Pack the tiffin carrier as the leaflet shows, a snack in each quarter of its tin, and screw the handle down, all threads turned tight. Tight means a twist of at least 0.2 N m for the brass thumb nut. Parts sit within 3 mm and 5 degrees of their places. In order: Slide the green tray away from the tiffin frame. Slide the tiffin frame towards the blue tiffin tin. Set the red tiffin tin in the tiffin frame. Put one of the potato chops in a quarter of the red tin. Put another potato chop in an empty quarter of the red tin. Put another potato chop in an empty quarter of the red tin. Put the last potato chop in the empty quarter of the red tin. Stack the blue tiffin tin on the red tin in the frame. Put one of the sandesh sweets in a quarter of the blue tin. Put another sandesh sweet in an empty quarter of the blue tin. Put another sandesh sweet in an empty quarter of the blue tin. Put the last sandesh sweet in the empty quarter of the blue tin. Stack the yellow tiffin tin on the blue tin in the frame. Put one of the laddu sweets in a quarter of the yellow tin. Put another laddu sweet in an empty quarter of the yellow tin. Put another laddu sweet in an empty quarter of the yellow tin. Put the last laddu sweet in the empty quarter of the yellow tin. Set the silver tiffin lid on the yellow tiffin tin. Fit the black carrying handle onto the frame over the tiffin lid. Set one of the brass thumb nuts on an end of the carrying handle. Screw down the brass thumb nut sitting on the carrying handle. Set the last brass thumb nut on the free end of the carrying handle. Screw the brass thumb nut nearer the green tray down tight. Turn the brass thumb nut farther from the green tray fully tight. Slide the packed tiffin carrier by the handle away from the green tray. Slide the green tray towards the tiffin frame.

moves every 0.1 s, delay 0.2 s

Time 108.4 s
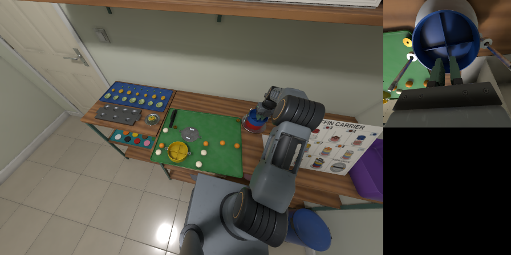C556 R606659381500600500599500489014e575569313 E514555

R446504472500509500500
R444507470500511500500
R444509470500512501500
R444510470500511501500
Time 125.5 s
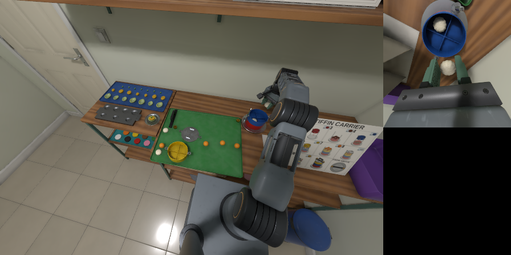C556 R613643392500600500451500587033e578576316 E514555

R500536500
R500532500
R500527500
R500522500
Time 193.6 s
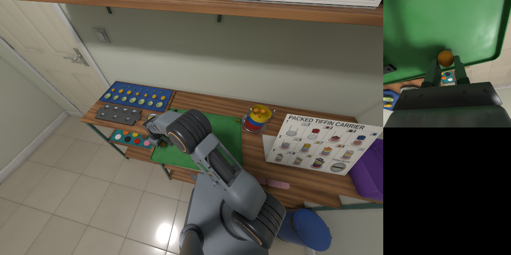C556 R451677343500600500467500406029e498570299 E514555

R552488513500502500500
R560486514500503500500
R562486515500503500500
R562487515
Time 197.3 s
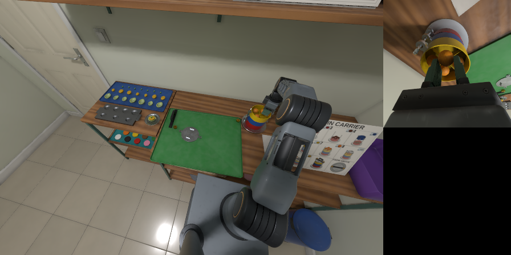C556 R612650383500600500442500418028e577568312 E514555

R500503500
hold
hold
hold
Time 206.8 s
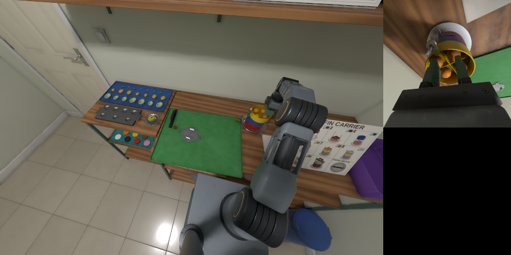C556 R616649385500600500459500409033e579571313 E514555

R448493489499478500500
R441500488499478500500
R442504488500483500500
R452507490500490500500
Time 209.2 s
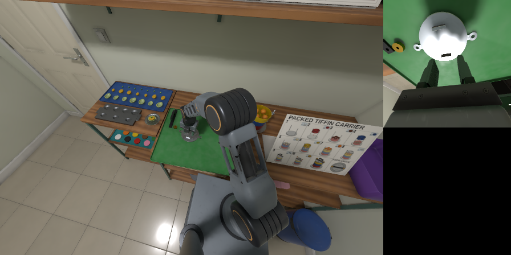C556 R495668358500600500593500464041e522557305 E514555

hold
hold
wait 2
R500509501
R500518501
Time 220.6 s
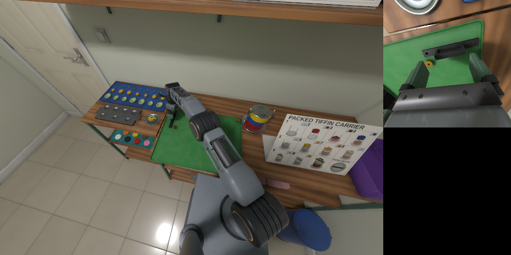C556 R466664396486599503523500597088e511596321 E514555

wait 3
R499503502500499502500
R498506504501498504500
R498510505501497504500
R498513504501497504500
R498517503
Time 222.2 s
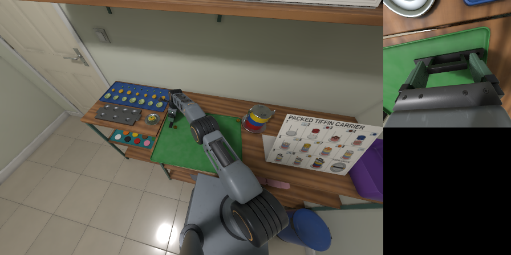C556 R465675398480598504520500598088e512605323 E514555

R500500500500500500460
R500500500
R500500500500500500460
R501500500500500500460
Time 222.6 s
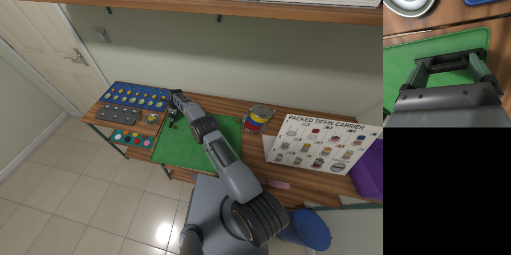C556 R464675398479598504520500598082e512605323 E514555

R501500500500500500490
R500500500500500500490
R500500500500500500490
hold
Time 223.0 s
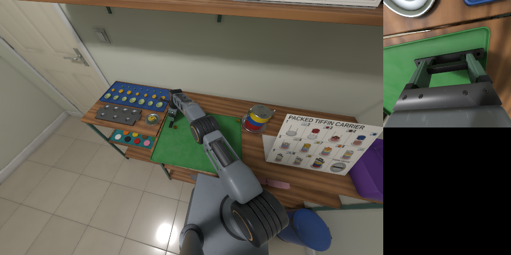C556 R465676398479598504519500598075e512605323 E514555

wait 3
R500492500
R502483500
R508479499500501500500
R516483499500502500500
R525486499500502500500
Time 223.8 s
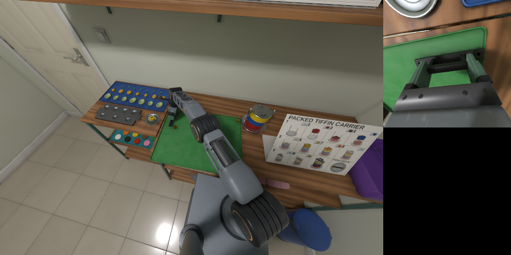C556 R465671398480598504520500598076e513602323 E514555

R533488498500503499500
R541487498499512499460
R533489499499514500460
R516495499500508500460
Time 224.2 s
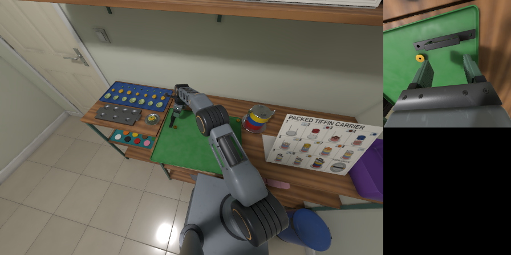C556 R477665398480598505525500597065e517588322 E514555

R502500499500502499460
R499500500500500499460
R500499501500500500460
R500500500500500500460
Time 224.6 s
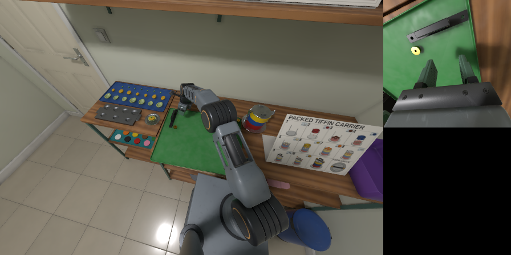C556 R483663397481598507535500594044e521581321 E514555

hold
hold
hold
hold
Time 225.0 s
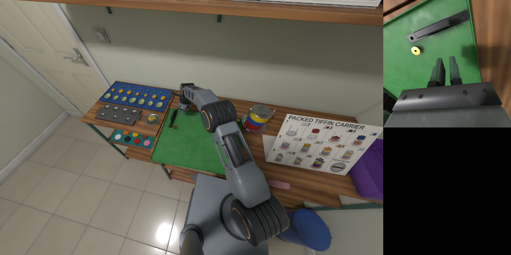C556 R483663397481598507535500594008e521581321 E514555

R491500500500498500540
R479500501500495500540
R467502502500492500540
R461502502500490501540
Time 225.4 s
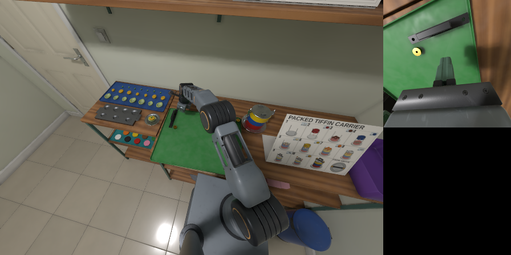C556 R480663397481598507533500594000e520582321 E514555

R467502502501492501540
R479501501501495501540
R491500500500498500540
R498500500500499500540
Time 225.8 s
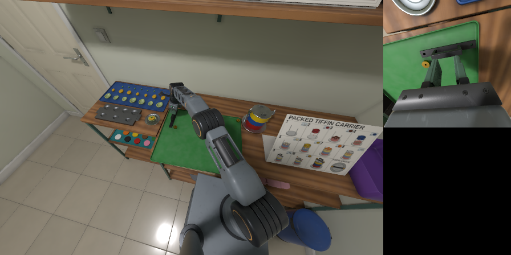C556 R467664398480598505522500598033e514593322 E514555

R500500500500500500540
R500500500500500500532
hold
hold
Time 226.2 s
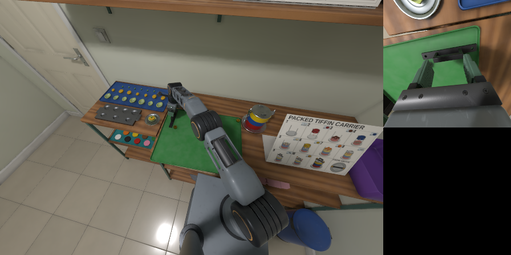C556 R465664398480598504521500598069e513596322 E514555

hold
hold
R500507500
R500514500
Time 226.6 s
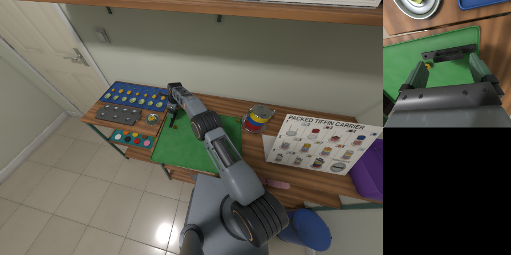C556 R465664398480598504521500598088e513596322 E514555

R500521500
R500522501500501501500
R501519500
R501513500
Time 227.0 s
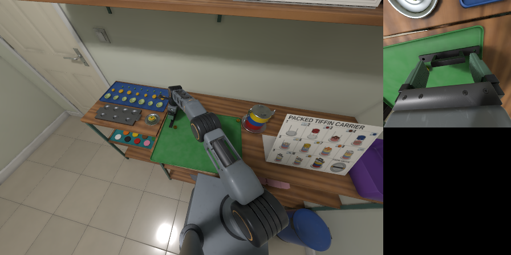C556 R465671398480598504521500598088e512599323 E514555

R500506500
hold
R500500500
R500500500500500500460
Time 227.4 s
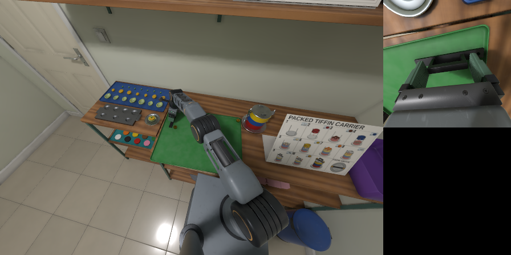C556 R465675398479598504521500598088e513603323 E514555

R500501500500500500460
R500501500500500500460
hold
hold
R500500500500500500460
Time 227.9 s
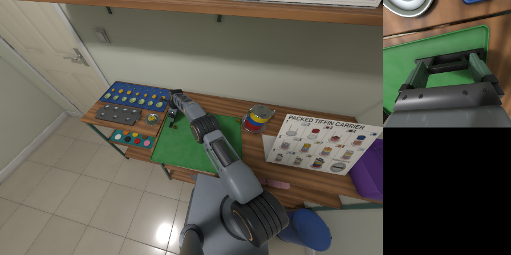C556 R465676398479598504521500598088e512604323 E514555

R500500500500500500490
R500500500500500500490
R500500500500500500490
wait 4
R502490500
R504481499
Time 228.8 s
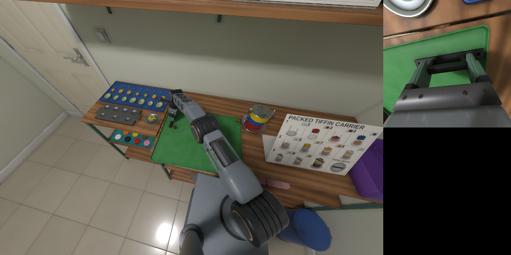C556 R465676398479598504521500598075e512604323 E514555

R510478499
R515482499
R514488500500503500500
R513493499500507499500
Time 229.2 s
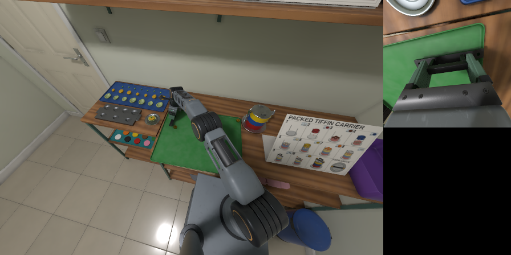C556 R467670398479598505521500598075e514597323 E514555

R524493499500510499500
R539488498500512500500
R554483497499515500500
R561481497499518499500
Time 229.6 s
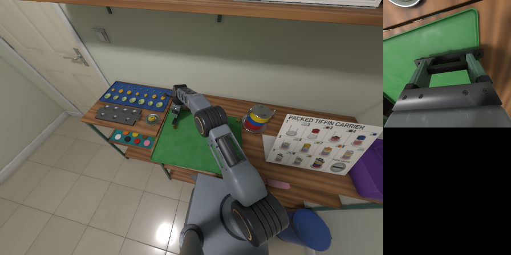C556 R475666398481598506530500595075e517587322 E514555

R565480497499519499500
R566480497500519499500
R566480497500519499500
R566480497499519499500
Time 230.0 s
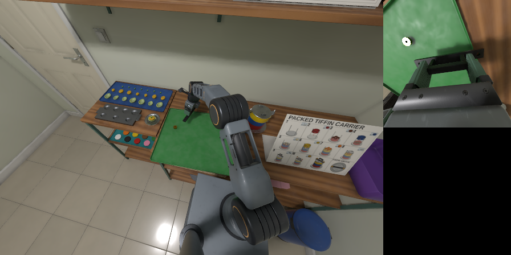C556 R499658397483598510553500585075e529571318 E514555

R567480497499519499500
R566480497499519499500
R566480497500519499500
R566480496500519499500
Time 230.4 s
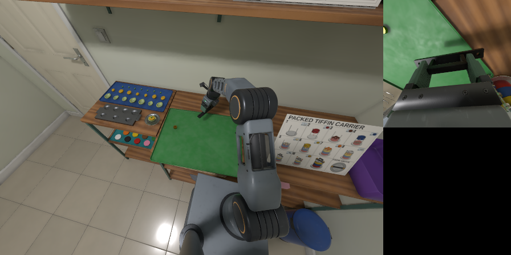C556 R527649396487598514574500567075e541561314 E514555

R566480496499519499500
R565480497499519499500
R560481497500519499500
R554483497500519499500
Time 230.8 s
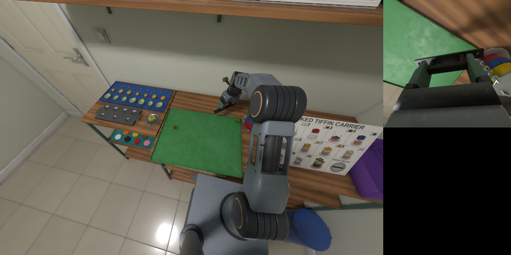C556 R555641395492598516590500544075e552556309 E514555

R545488497500514500500
R540493499500509500500
R546496498501510500500
R554498497502514500500
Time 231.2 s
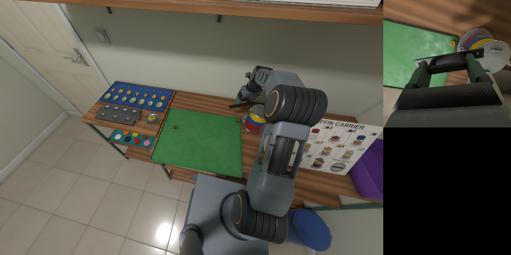C556 R578634393497598518598499519075e561555307 E514555

R554499497502515500500
R546501498502514500500
R532502499501510500500
R520504499501506500500
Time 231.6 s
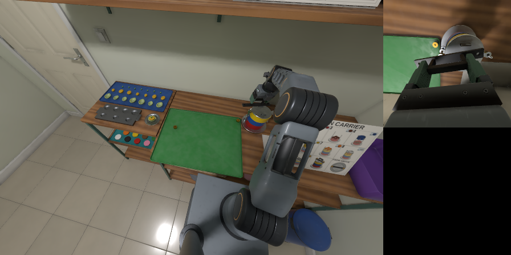C556 R599633393500598520600500501075e569558307 E514555

R510502500
hold
hold
hold
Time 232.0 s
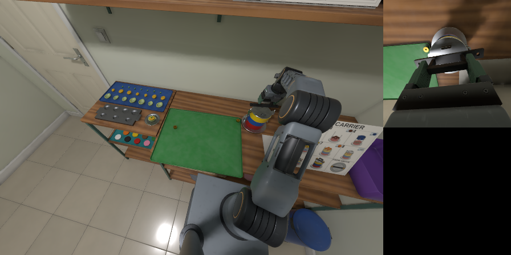C556 R609634392502598521600500491075e574561308 E514555

hold
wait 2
R499501493499500500500
R498503488499501500500
R498506490499501500500
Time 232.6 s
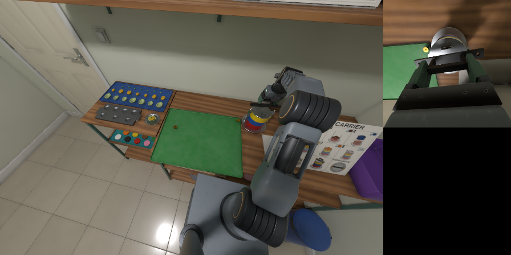C556 R609634392502598521600500491075e574561308 E514555

R499508495
R500511498
R500510499
R500509500
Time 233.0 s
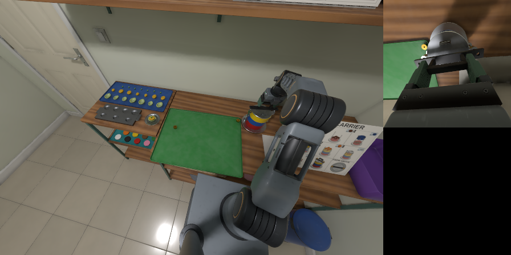C556 R609637389502598520600500490075e573559306 E514555

R500507500
R500504500
R500501500
hold
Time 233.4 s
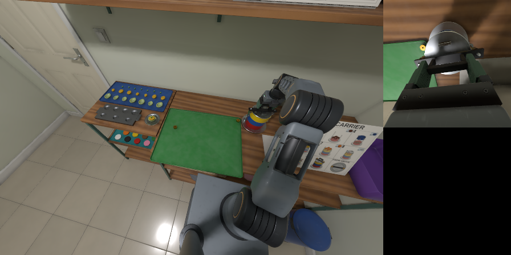C556 R609641388502598519600500490075e573560307 E514555

hold
R500502500
R500505500
hold
hold
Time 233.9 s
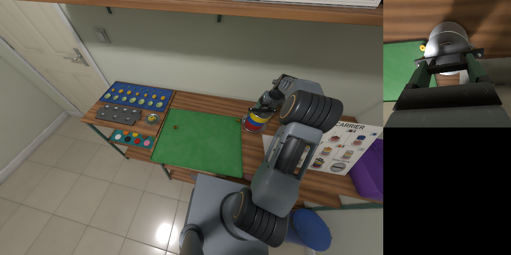C556 R609642389502598519600500490075e574560307 E514555

hold
R500501500500500500510
R500501500500500500509
hold
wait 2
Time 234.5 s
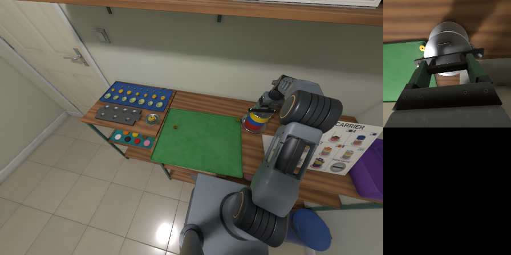C556 R609642389502598520600500490079e574561308 E514555

hold
R500494500
R500485500
R498479499
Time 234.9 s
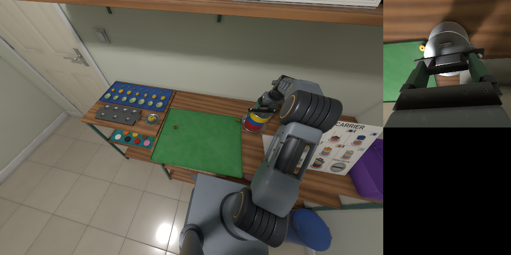C556 R609642388502598519600500490084e574561308 E514555

R494480499
R482487499499499500460
R465495498498498500460
R448502497498497500460
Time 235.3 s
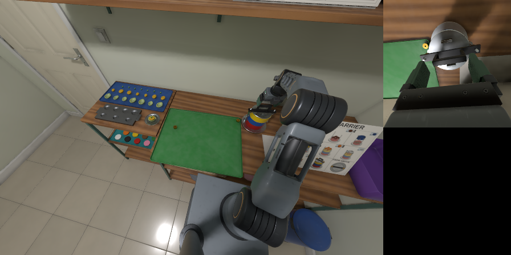C556 R607635388502598519600500490084e572558306 E514555

R437507496498497500460
R434512495498497500462
R433517495497496500500
R434519495497495500500
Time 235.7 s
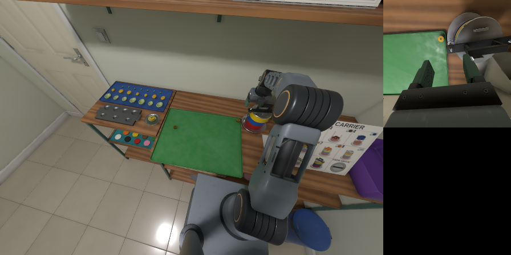C556 R584636387502599517600499494058e563553304 E514555

R435520496497495500500
R434521495497496501500
R434522495497496501500
R434521496497496501500
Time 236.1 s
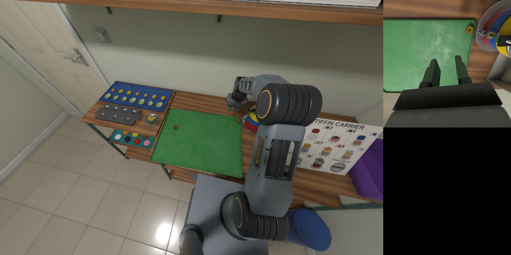C556 R556644384502599513600498501034e552551304 E514555

R435521496497496501500
R435521496497496500500
R434520495498496500500
R434520495498496501500
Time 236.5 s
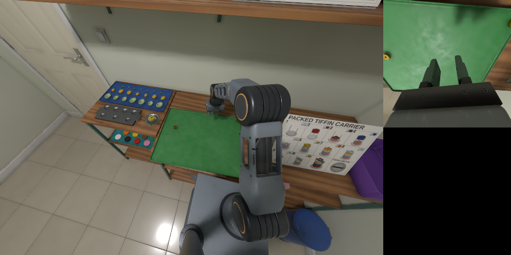C556 R528653382501600508600499507034e540555308 E514555

R434521496497496501500
R435521496497496501500
R434521495497496501500
R439519495498497501500
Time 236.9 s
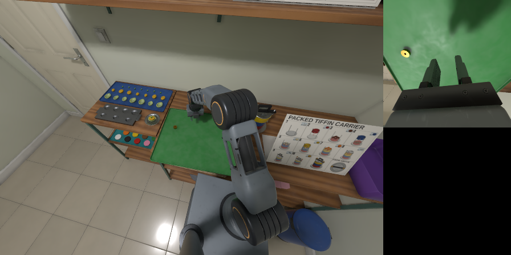C556 R500662380501600504599499513034e527562312 E514555

R446517497498497500500
R459512498498497500500
R473508498
R486504499500499501500
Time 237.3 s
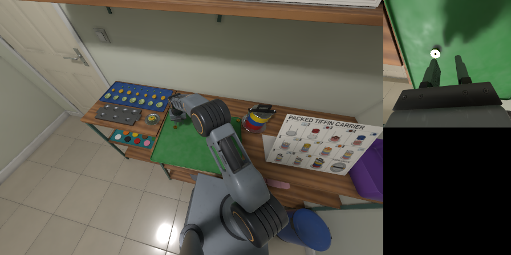C556 R475670378501600500598499517034e513575314 E514555

hold
hold
hold
hold
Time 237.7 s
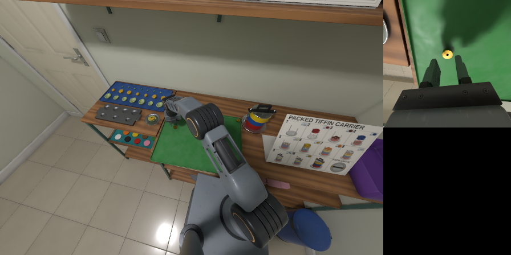C556 R470672377500600500598500519034e509579314 E514555

hold
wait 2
R500507500
R500514500
R501520500
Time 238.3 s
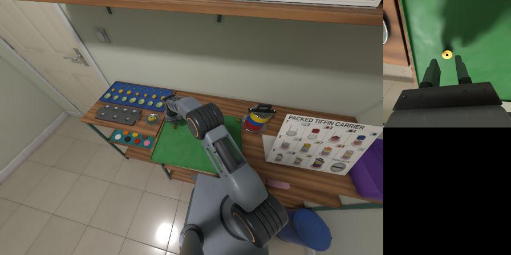C556 R470672377500600500598500519034e509579314 E514555

R501521500
R500519500
R500513501
R500506500
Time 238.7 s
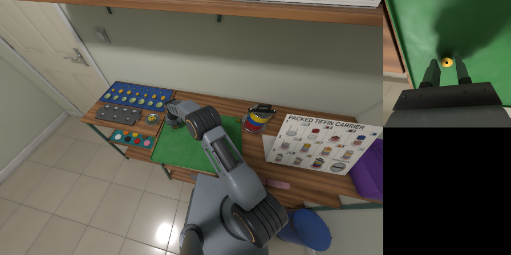C556 R470680377500600500598500519034e509584316 E514555

hold
R500500500
R500500500500500500466
R500501500
hold
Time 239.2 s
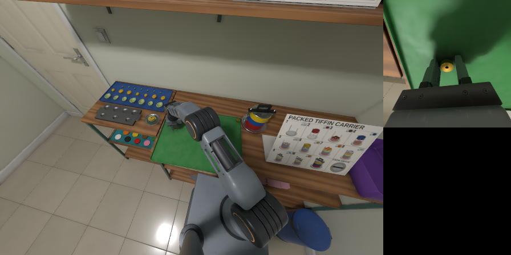C556 R470683377500600500598500519034e508586317 E514555

hold
hold
hold
hold
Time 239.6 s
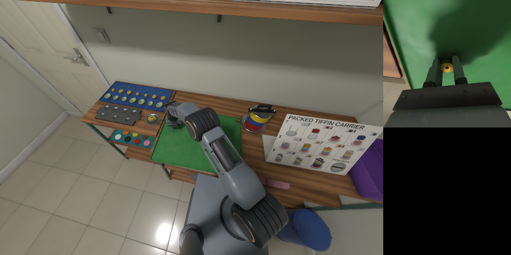C556 R470683377500600500598500519024e508586317 E514555

hold
R503492500
R505486500
R507486500500498500500
R509491500500496500500
R517492501500493500500
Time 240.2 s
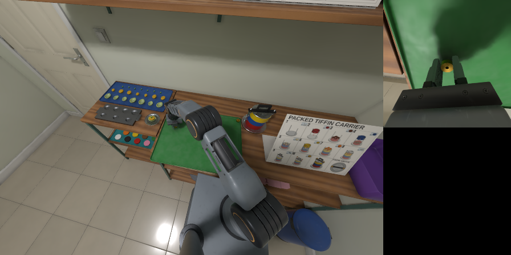C556 R471679377500600500598500519024e509584316 E514555

R527490502500490500500
R542485502500485500500
R555480502500481499500
R562477503500479499500
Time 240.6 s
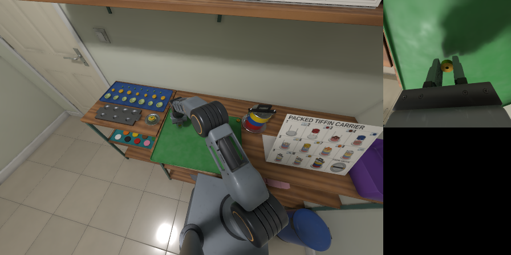C556 R480675378500600500595500531024e513578316 E514555

R563477503499479499500
R563477503499478499500
R563477503500478499500
R563477503500478499500
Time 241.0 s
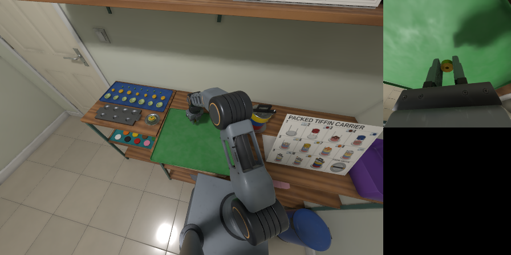C556 R506666379500600500581500558024e526566314 E514555

R562478503500478499500
R563477504500478499500
R563477503500478499500
R563477503499478499500
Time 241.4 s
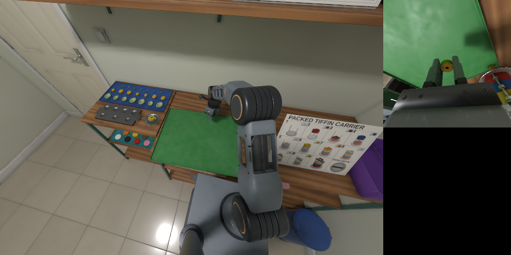C556 R532656381500600500558500581024e539558311 E514555

R562477503499478499500
R562477504500478500500
R560478503500479500500
R552481502500482499500
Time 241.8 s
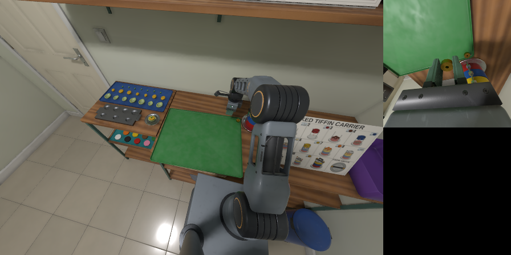C556 R559646382500600500529500596024e551555308 E514555

R542485502500484499500
R534488502500481499500
R531489502500479499500
R538487502500484500500
